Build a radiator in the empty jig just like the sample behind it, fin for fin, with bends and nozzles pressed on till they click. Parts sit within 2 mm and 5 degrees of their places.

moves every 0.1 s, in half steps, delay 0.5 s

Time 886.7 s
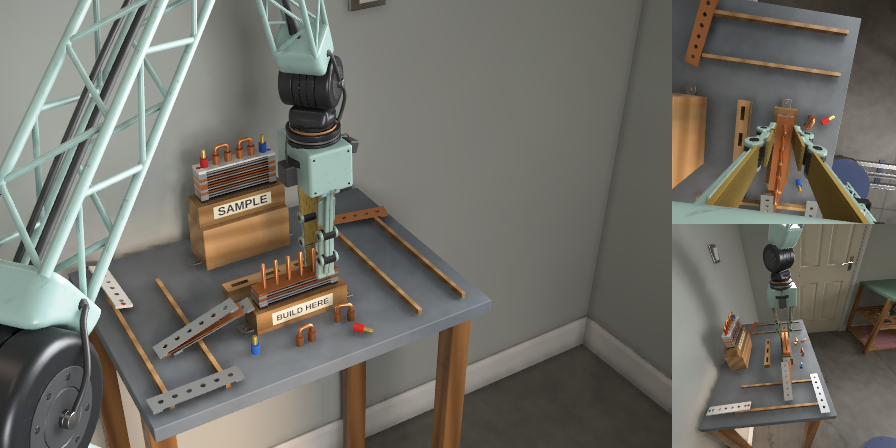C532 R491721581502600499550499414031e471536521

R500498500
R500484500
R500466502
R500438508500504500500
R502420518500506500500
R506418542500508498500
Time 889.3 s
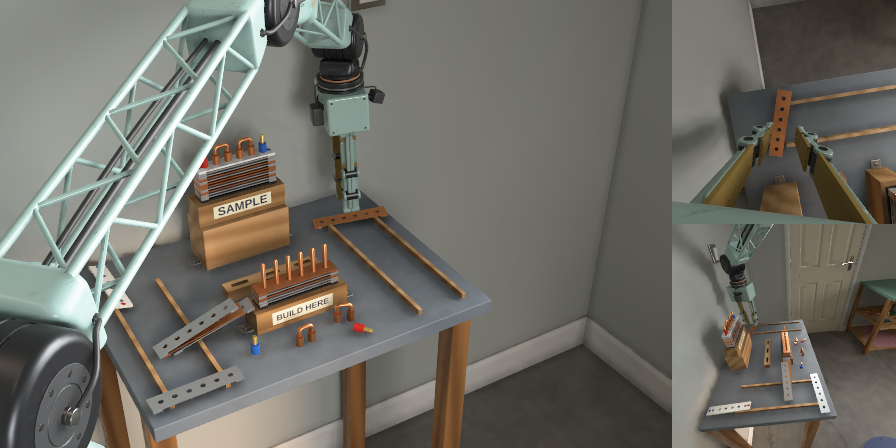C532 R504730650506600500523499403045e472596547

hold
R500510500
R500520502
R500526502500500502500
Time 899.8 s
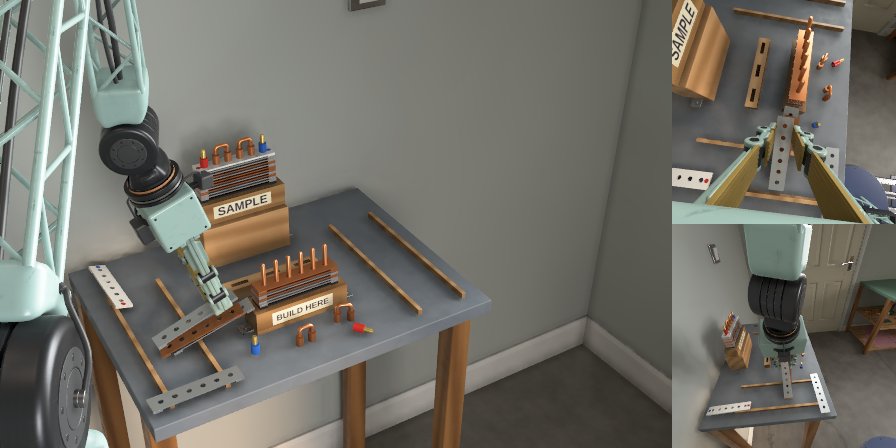C532 R448722560528595514552498414031e425526520

R535466518489504505500
R546468522490502509500
R560474529489502515500
R570476533492502518500
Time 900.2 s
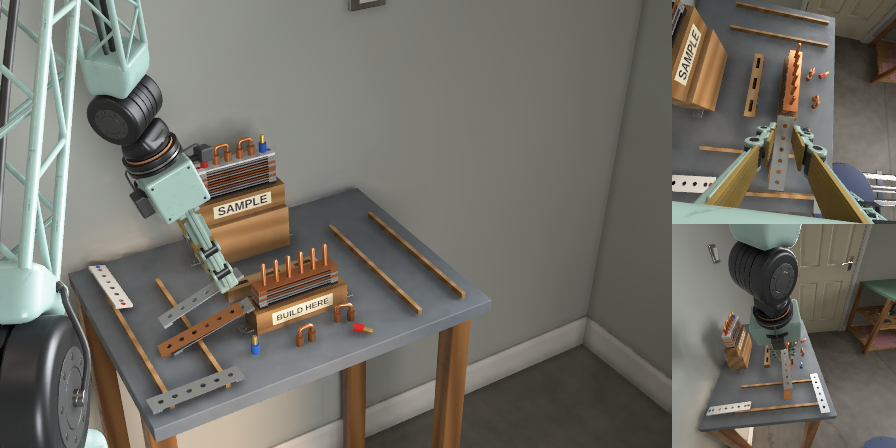C532 R452712561532594508548491413031e427520515

R577480539497500523500
R586486541502498524500
R593496543506496525500
R589506544510496522500
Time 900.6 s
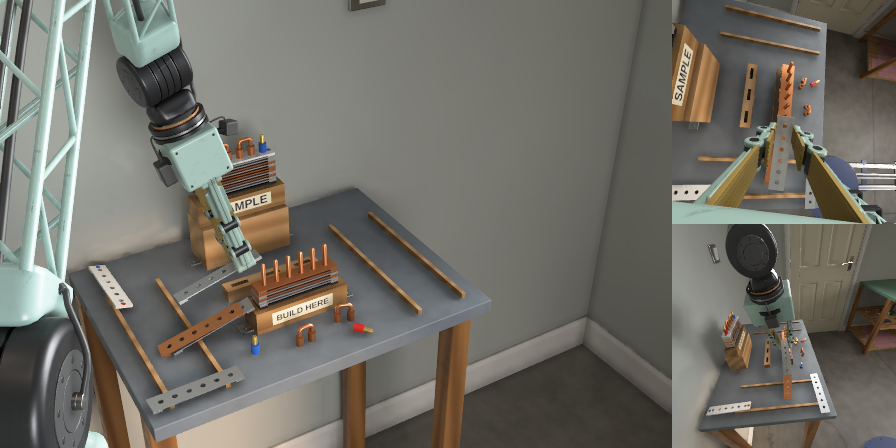C532 R461705566527596498546485412031e438518513

R568516533510496516500
R540522519508498508500
R516522508
R504514501
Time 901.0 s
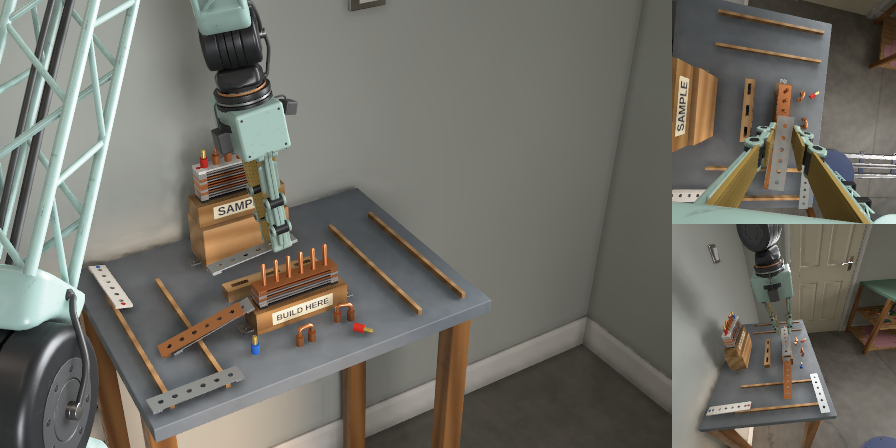C532 R478701574511599495548490413031e458521512

hold
R500502498500500500500
R500500500
hold
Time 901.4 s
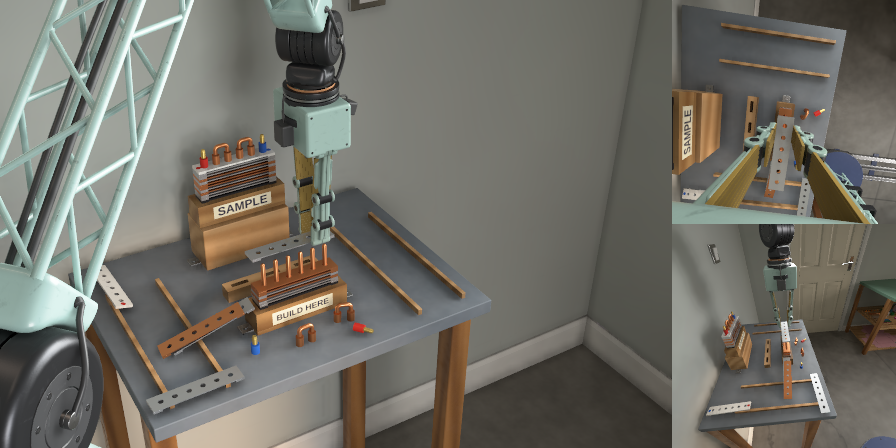C532 R491704581499600499550500414031e469526513

hold
R500508500500500498500
R500518500
R500526502500500498500
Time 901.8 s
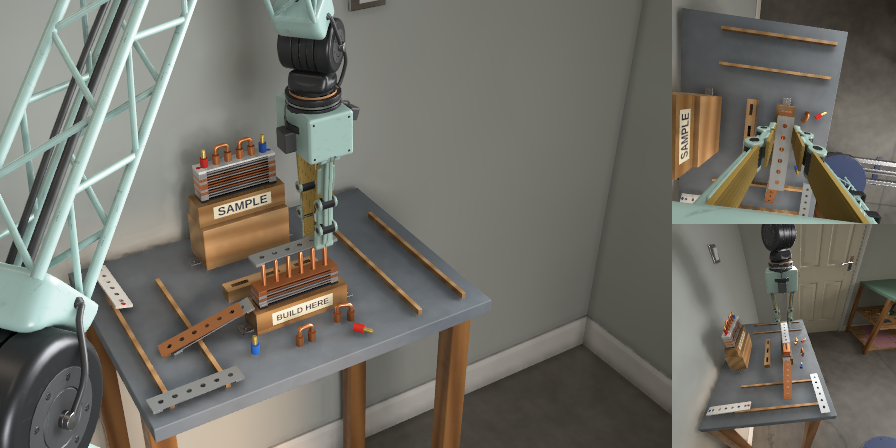C532 R491705580500600500550500414031e469526514

R502528500501500498500
R500536500
R500540500
R500536500
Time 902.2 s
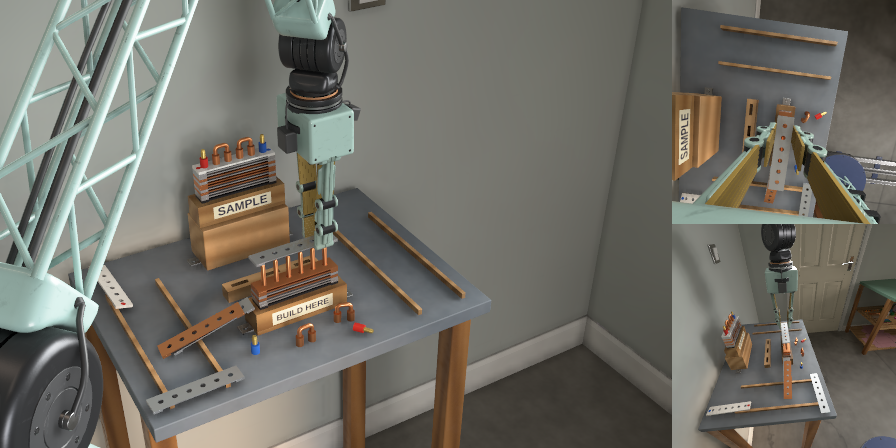C532 R491706581500600500550500414031e469527515

R500524500
R500510500
hold
hold
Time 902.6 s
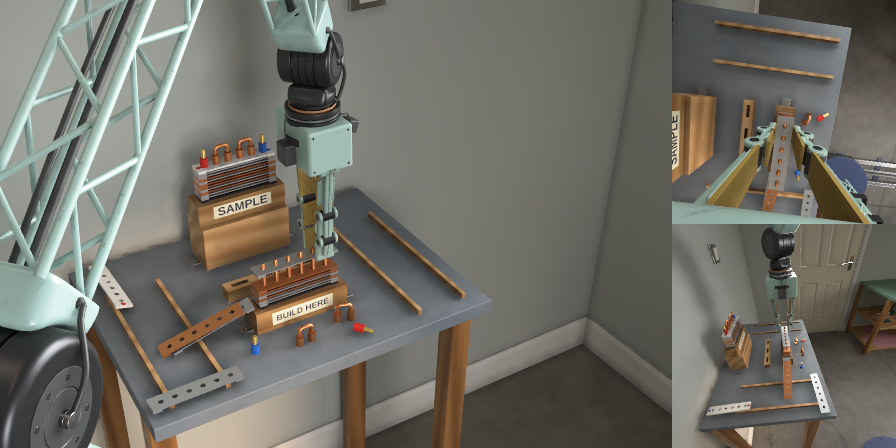C532 R491714581502600500550499414031e470532518

hold
R500502500500500498513
hold
hold
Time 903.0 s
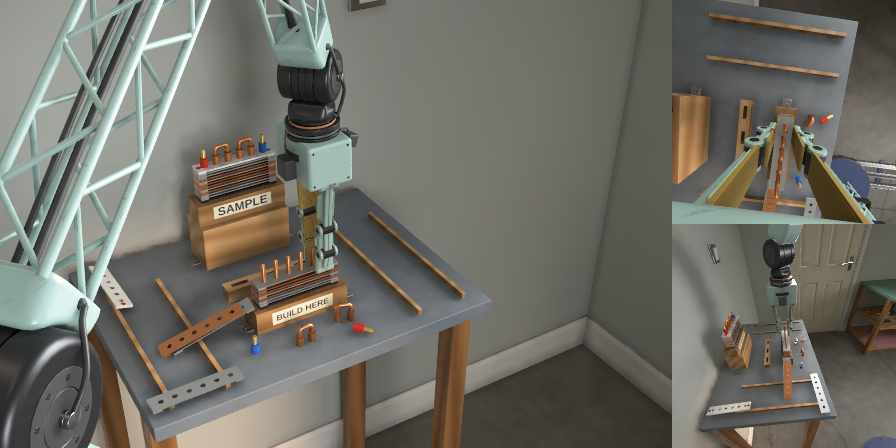C532 R491718581501600500550500414031e471534520

R500500500500500500500
R500490500
R500478500
R486468491499500496500
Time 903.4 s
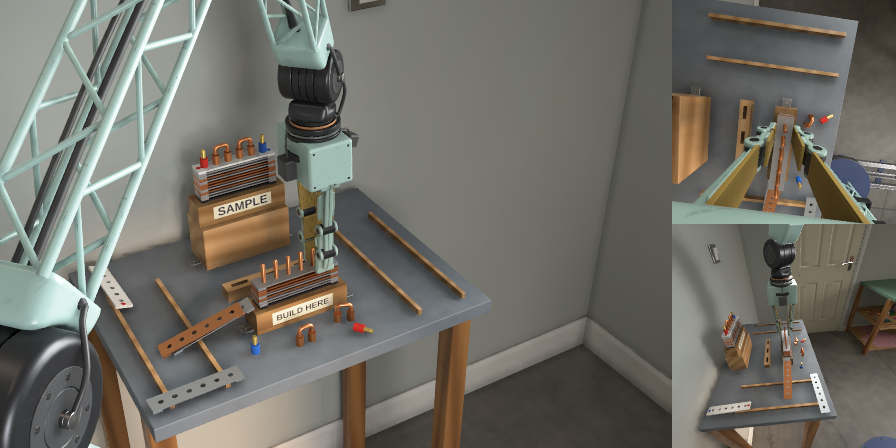C532 R491718581502600500550499414034e470534520

R462468480496504493500
R438476466494506485500
R421490455493506479500
R415502453494506477500
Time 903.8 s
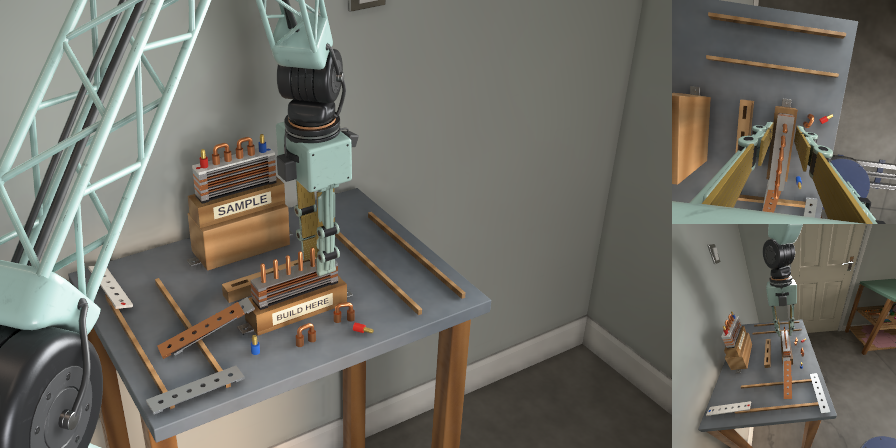C532 R491717581502600500550499414044e470533519

R422508459499506478500
R431510463501504479500
R438510466504502485500
R445514470507502488500
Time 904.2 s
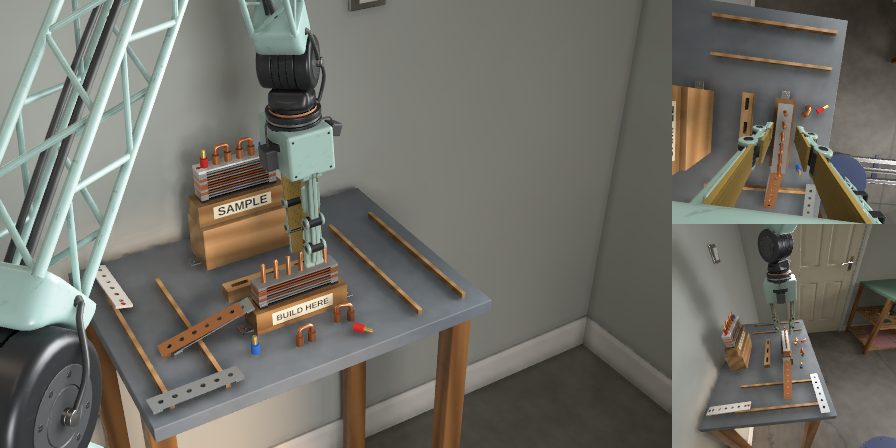C532 R482711575509600498547494412044e457526517

R450514471508502490500
R453518474509502494500
R459522477510502498500
R466526479509500502500
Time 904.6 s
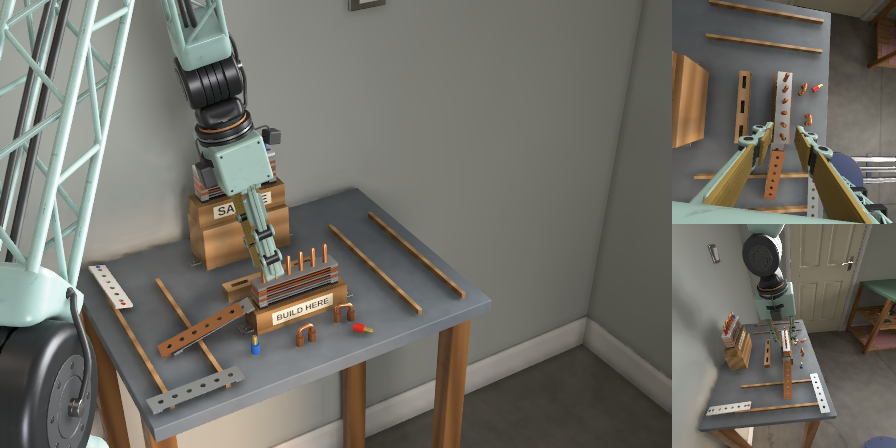C532 R466713566524597499543488410044e439523518

R466526479509500504500
R473528484507500504500
R487532491505500505500
R499528496
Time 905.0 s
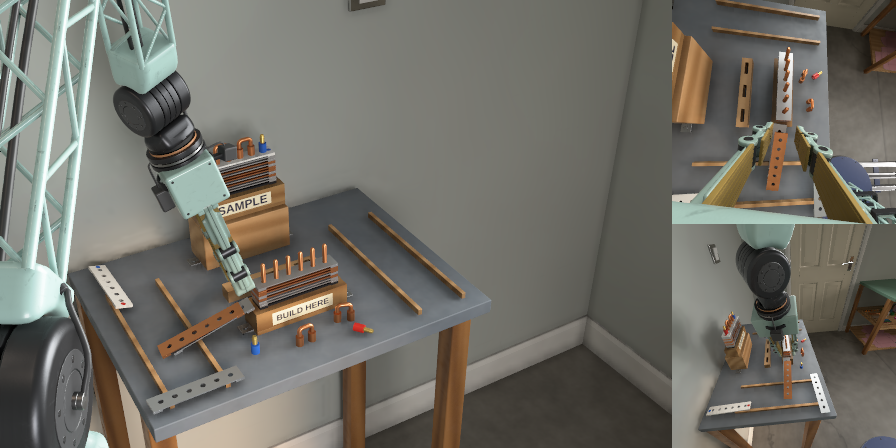C532 R455716561530595506541492409044e429524519

R502516500
R500504502
hold
hold
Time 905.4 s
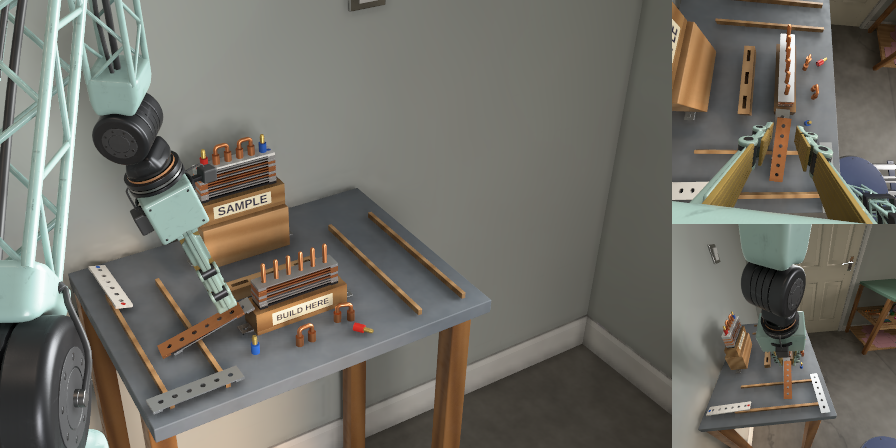C532 R448722557529595512541499409044e425527521

hold
R502510501502498501500
R504518501503496503500
R504520501
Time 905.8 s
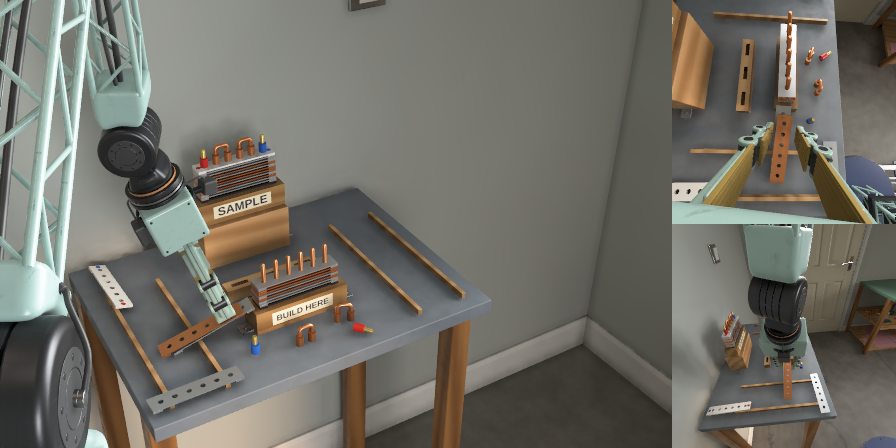C532 R449725557528595512541500409044e426529523

R502516501502498501500
R503512503
R505508503
hold
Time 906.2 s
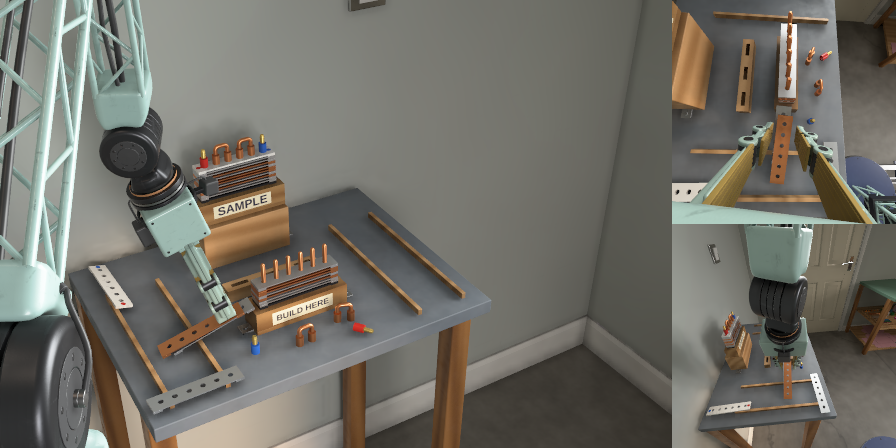C532 R449727557527595513542501409044e427531524

R500500500
hold
R500500500500500500478
R500500500
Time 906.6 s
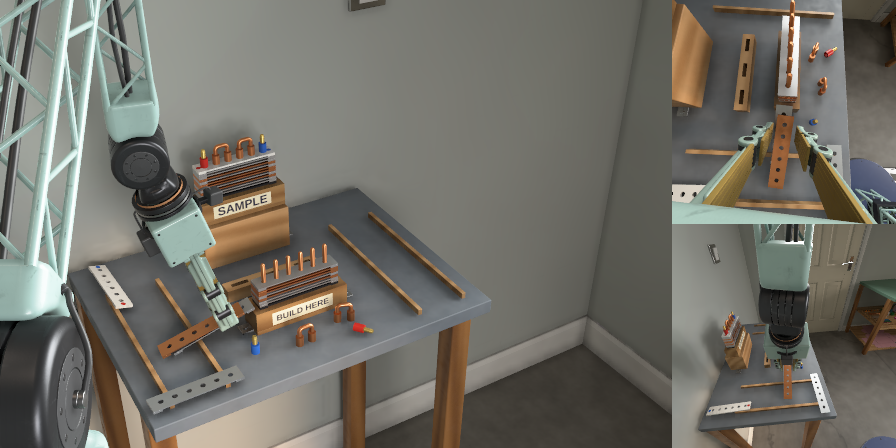C532 R450730557526595515543502410044e428533525

hold
hold
R500496500
R500482500
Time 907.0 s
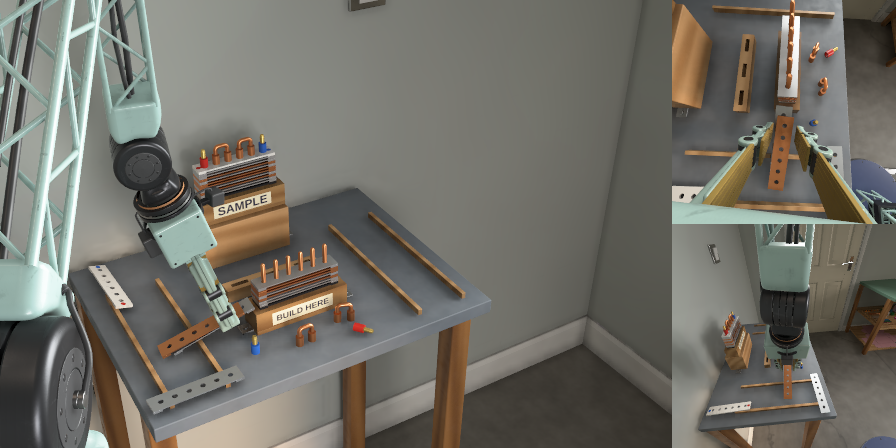C532 R450730557526596515543502410044e429533525

R500466500
R504456501497500497500
R507452502494502493500
R507452504493502489500
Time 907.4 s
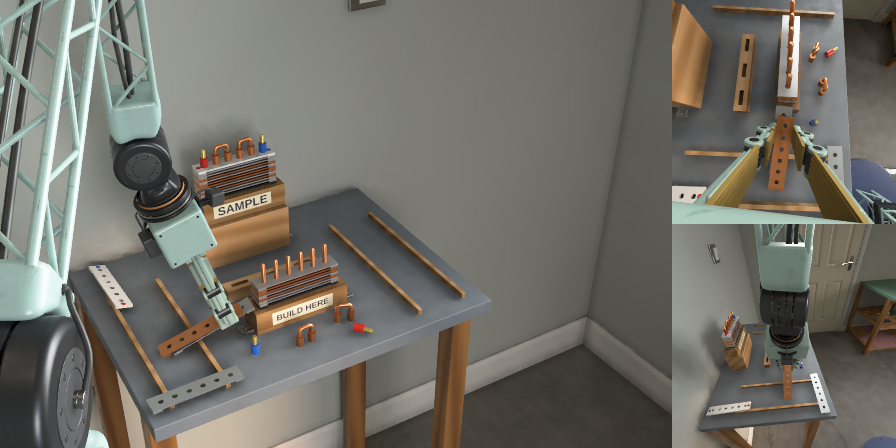C532 R450730557526596515543502410031e429533525

R509452504493502489500
R514456507492502494500
R521460509489502498500
R526464514488502501500
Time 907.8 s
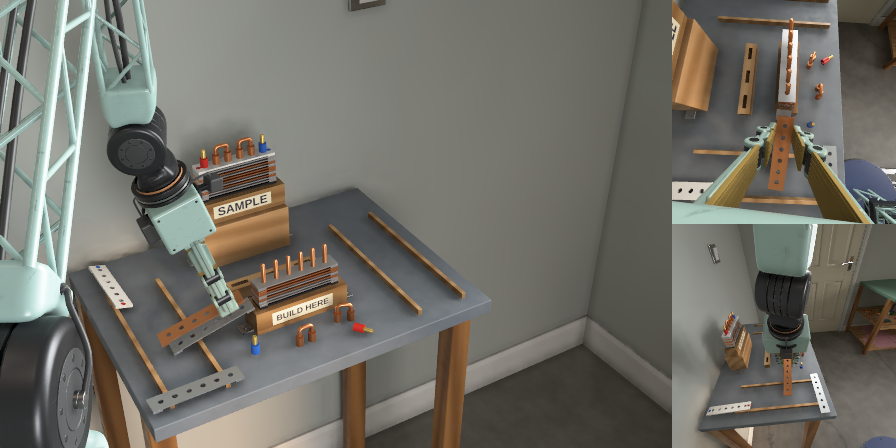C532 R451721558528595513543500410031e428526520

R526464514486502501500
R531466517488502503500
R543470525490500509500
R553472530491498514500
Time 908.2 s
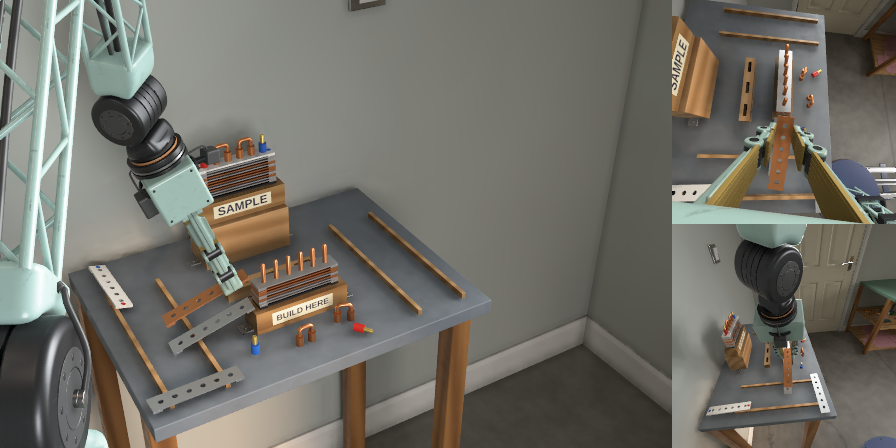C532 R454711559532594508542493409031e428520515

R562474534493498520500
R571482540497496523500
R581490546502494524500
R588500549504492526500
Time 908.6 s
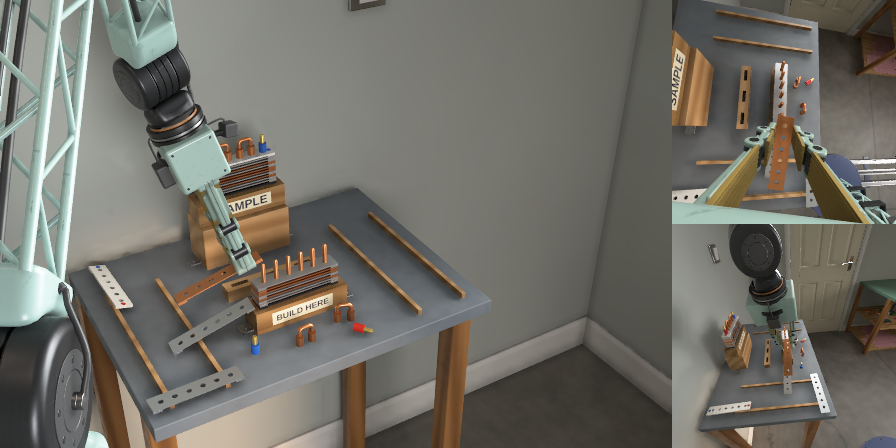C532 R461704563529596499541486410031e434517513

R588510549508492523500
R569522539510494516500
R543526523511496510500
R518522508
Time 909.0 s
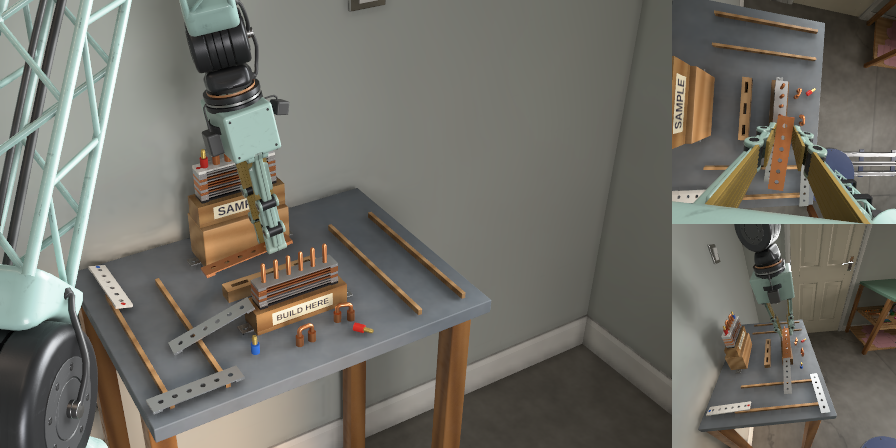C532 R476700572514599495546489412031e452518511

R506516501504500499500
hold
R500502500
hold
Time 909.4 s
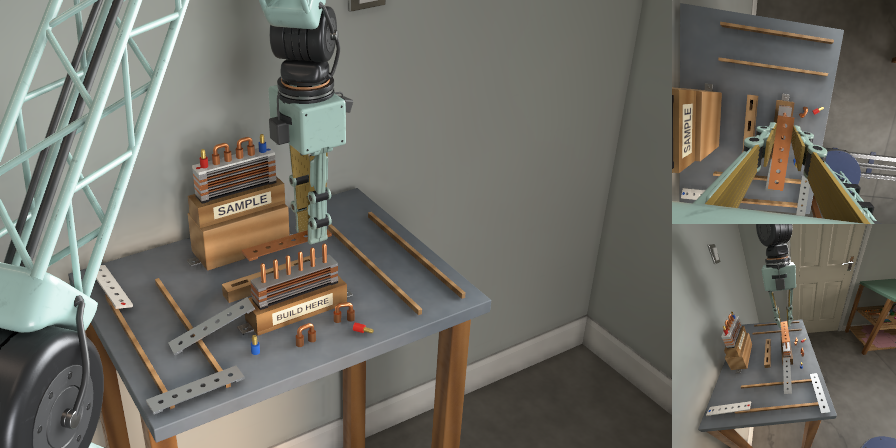C532 R490703580500600499551499414031e469525513

hold
R500512500
R500526500
R500538500
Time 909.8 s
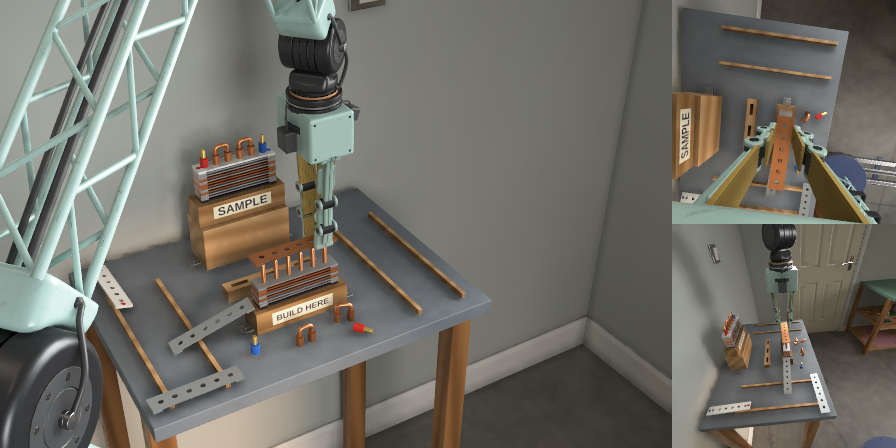C532 R491705580500600500551500414031e469526514

R500540500
R500536500
R500532500
R500518500
R500506500
